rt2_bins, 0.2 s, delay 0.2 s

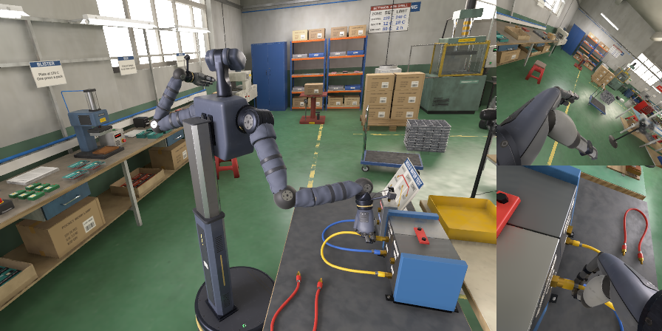R 307 -646 127, 46 -6 -89, -83 -40 -40, 6, tips 12 32 124, 17 54 126, 6 53 126, -10 42 56, -22 41 51. L 224 438 711, 87 -40 -30, -40 -91 4, 96, tips 15 12 123, 21 -106 124, 4 -106 125, -13 -107 122, -28 -104 102. Base. Camera -611 -1141 867, 51 77 -38, 82 -57 -6

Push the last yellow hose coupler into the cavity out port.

0 123 134 128 128 128 128 255 128 128 128 128 128 128 128 128 128 128 128 128 128 128 128 128 128 128 128 128 128 0 128 128 128 128 128 128 128 128 128 128 128 128 128 128 128 128 128 128
